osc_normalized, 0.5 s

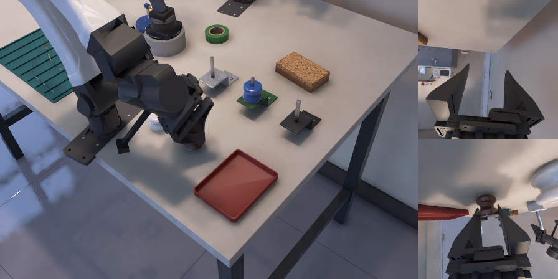R 255 -246 27, 38 59 -71, -84 55 0, 38. L 285 304 112, 81 -6 -58, 14 99 10, 75. Camera 614 -704 636, -40 55 -73, 84 53 -5

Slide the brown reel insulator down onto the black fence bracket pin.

[0.015, 0.025, 0.084, -0.008, 0.009, 0.002, 0.25, 0.000, 0.000, 0.000, 0.000, 0.000, 0.000, -1.00]
